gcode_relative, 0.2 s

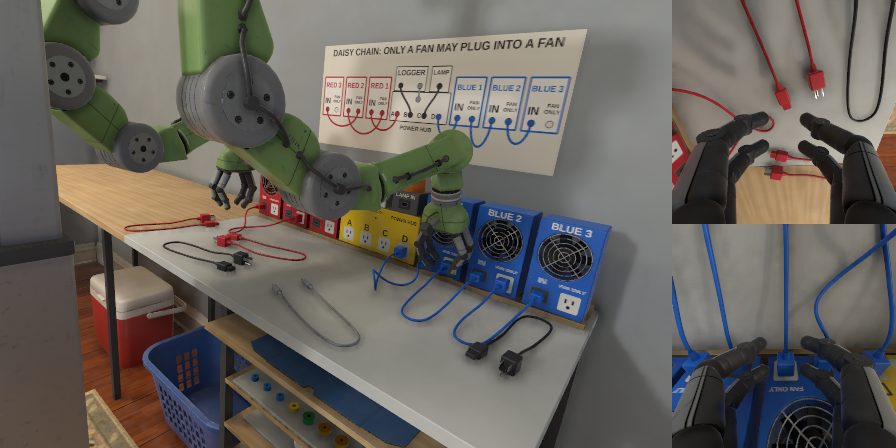R 600 -280 63, 29 1 -96, -2 100 0, 37, tips 18 -26 147, 18 27 147, -18 26 147, -18 -26 147. L 426 273 103, 0 8 -100, -100 6 0, 34, tips 18 25 147, 18 -25 147, -18 -25 147, -18 25 147. Base. Camera -188 -612 344, 74 62 -26, 65 -75 9

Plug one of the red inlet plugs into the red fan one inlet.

T1 G91 G1 X-27.2 Y-15.9 Z23.5 A0.1 B0.9 C0.0 S37.1
T2 G91 G1 X4.0 Y-24.6 Z-20.3 A-0.2 B-0.1 C13.3 S33.9
